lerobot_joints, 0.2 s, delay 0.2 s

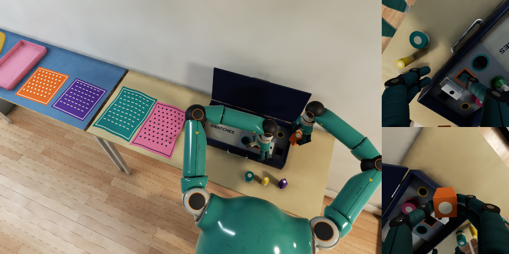R joints 119 61 -73 92 -78 96 23, 540 -146 158, 0 0 -100, -80 -59 0, 35, tips 0 -26 145, 12 26 146, -12 26 147. L joints 137 49 -93 109 -69 77 118, 428 18 128, 1 0 -100, 85 53 1, 57, tips 0 37 146, 12 -37 147, -12 -36 147. Torso joints 381. Base. Camera -173 132 1329, 47 17 -87, 27 -96 -4
{"right_j1.pos": 119.3, "right_j2.pos": 60.5, "right_j3.pos": -72.7, "right_j4.pos": 92.4, "right_j5.pos": -78.2, "right_j6.pos": 96.2, "right_j7.pos": 23.2, "right_grip.pos": 28, "right_thumb_x.pos": 0.0, "right_thumb_y.pos": -26.4, "right_thumb_z.pos": 144.9, "right_index_x.pos": 11.5, "right_index_y.pos": 25.8, "right_index_z.pos": 146.0, "right_middle_x.pos": -11.5, "right_middle_y.pos": 25.9, "right_middle_z.pos": 146.5, "left_j1.pos": 137.2, "left_j2.pos": 48.6, "left_j3.pos": -92.8, "left_j4.pos": 109.2, "left_j5.pos": -69.1, "left_j6.pos": 76.6, "left_j7.pos": 117.5, "left_grip.pos": 45, "left_thumb_x.pos": 0.0, "left_thumb_y.pos": 37.4, "left_thumb_z.pos": 145.5, "left_index_x.pos": 11.5, "left_index_y.pos": -36.6, "left_index_z.pos": 146.9, "left_middle_x.pos": -11.5, "left_middle_y.pos": -36.4, "left_middle_z.pos": 146.6, "t1.pos": 381.0, "forward.pos": 0.0, "left.pos": 0.0, "turn_left.pos": 0.0}

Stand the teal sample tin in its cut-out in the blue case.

{"right_j1.pos": 122.3, "right_j2.pos": 53.0, "right_j3.pos": -74.3, "right_j4.pos": 91.3, "right_j5.pos": -77.6, "right_j6.pos": 95.1, "right_j7.pos": 47.6, "right_grip.pos": 16, "right_thumb_x.pos": 0.0, "right_thumb_y.pos": -16.8, "right_thumb_z.pos": 142.4, "right_index_x.pos": 11.5, "right_index_y.pos": 18.6, "right_index_z.pos": 144.4, "right_middle_x.pos": -11.5, "right_middle_y.pos": 17.8, "right_middle_z.pos": 144.8, "left_j1.pos": 138.6, "left_j2.pos": 50.8, "left_j3.pos": -91.8, "left_j4.pos": 125.8, "left_j5.pos": -70.6, "left_j6.pos": 72.7, "left_j7.pos": 123.4, "left_grip.pos": 46, "left_thumb_x.pos": 0.0, "left_thumb_y.pos": 37.7, "left_thumb_z.pos": 145.5, "left_index_x.pos": 11.5, "left_index_y.pos": -37.4, "left_index_z.pos": 147.0, "left_middle_x.pos": -11.5, "left_middle_y.pos": -36.2, "left_middle_z.pos": 146.6, "t1.pos": 380.7, "forward.pos": 0.0, "left.pos": -0.1, "turn_left.pos": 0.0}
